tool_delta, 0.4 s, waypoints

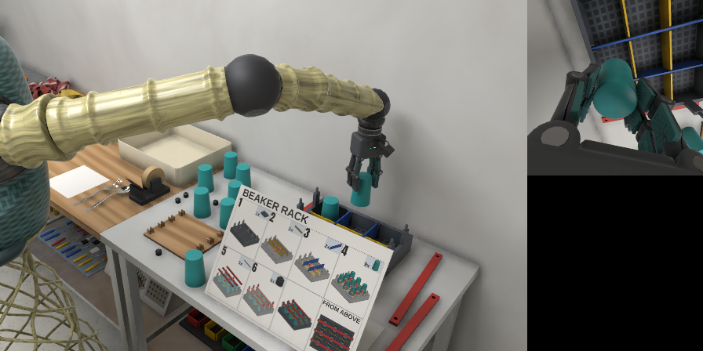R 297 725 1235, 0 100 0, -94 0 -34, 49. Camera 926, 1 50 87, 100 -2 0

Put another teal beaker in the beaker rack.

R498501563500501500489
